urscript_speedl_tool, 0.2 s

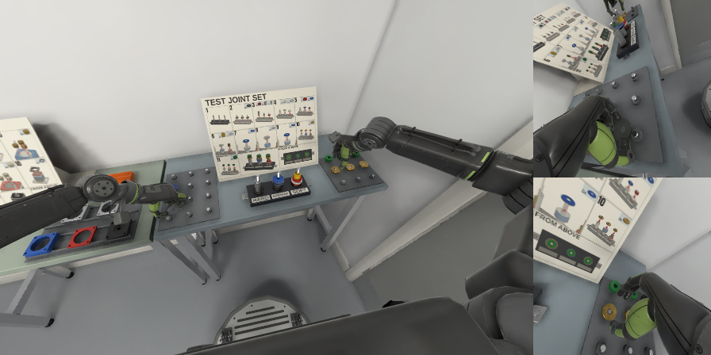R 277 462 500, 1 100 0, 1 0 100, 46, tips 15 16 124, 23 77 125, 6 78 125, -10 40 66, -21 39 60. L -316 531 322, 1 100 0, -78 1 -63, 20, tips 17 -22 106, 17 -70 107, 6 -44 67, -10 -40 60, -21 -39 54. Base. Head -10 48. Camera 1333, 0 74 67, 100 0 0

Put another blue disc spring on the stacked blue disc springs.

speedl(in_tool([0.000, 0.000, 0.000, 0.00, 0.00, 0.00]), a=5) # right
rq_move(131) # right
set_thumb([0.000, 0.000, 0.000]) # right
set_index([0.000, 0.000, 0.000]) # right
set_middle([0.000, 0.000, 0.000]) # right
set_ring([0.000, 0.000, 0.000]) # right
set_little([0.000, 0.000, 0.000]) # right
speedl(in_tool([0.000, 0.001, -0.025, 0.00, 0.00, 0.00]), a=5) # left
rq_move(243) # left
set_thumb([0.000, 0.000, 0.000]) # left
set_index([0.000, 0.000, 0.000]) # left
set_middle([0.000, -0.003, -0.005]) # left
set_ring([-0.001, -0.002, -0.005]) # left
set_little([-0.001, -0.003, -0.005]) # left
set_base([0.000, 0.000, 0.00])
set_head([0.00, 0.00])
